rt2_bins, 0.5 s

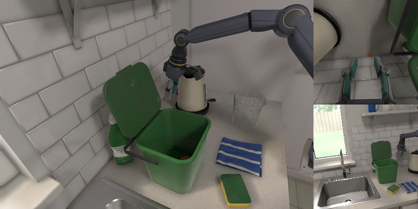R 661 73 1106, 23 8 -97, -17 98 4, 42. Camera 259 586 1477, 58 -61 -54, -76 -64 -10

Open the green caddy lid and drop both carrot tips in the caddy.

0 189 152 65 129 98 155 144
